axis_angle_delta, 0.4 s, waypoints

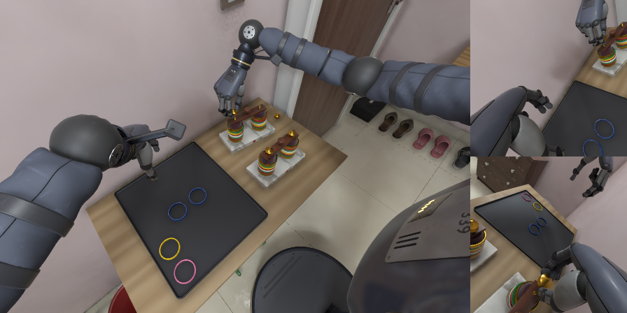R 617 -100 165, -1 0 -100, -13 99 1, 17, tips 14 31 124, 24 63 125, 6 62 125, -10 43 56, -22 42 51. L 540 199 252, 0 0 -100, -90 43 0, 64, tips 15 -7 124, 24 -86 126, 6 -86 126, -10 -40 66, -21 -38 59. Base. Camera 209 222 645, 45 -35 -82, -65 -76 -3

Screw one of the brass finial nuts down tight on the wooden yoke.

right position: 1.5 0.0 -1.2; rotation: -0.08 -0.23 0.97 2.1; gripper: 0.2; thumb: 0.2 1.2 -0.3; index: -0.1 -0.8 -0.2; middle: 0.0 -0.5 -0.2; ring: 0.0 0.0 0.0; little: 0.0 0.0 0.0
left position: -0.1 0.0 0.0; gripper: 6.4; thumb: 0.0 0.0 0.0; index: 0.0 0.0 0.0; middle: 0.0 0.0 0.0; ring: 0.0 0.0 0.0; little: 0.1 0.0 -0.1
